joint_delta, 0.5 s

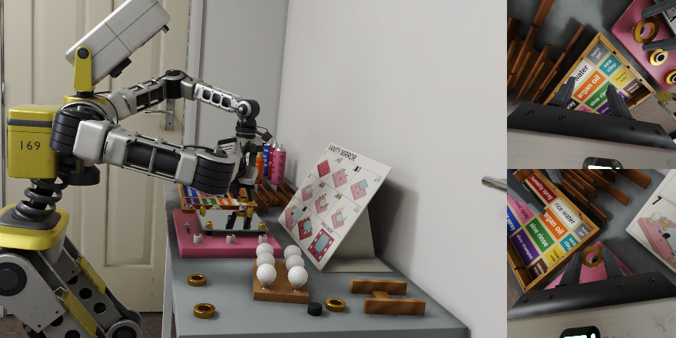R joints 79 19 -85 98 -117 52 24, 483 100 82, 34 58 -73, 86 -51 0, 38. L joints 117 39 -122 87 -68 78 -22, 499 229 122, 0 0 -100, -88 -47 0, 58. Torso joints 310. Base. Camera 205 -1303 430, 21 96 -18, 98 -19 8

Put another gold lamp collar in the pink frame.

R490500495495493490493494 B500500500
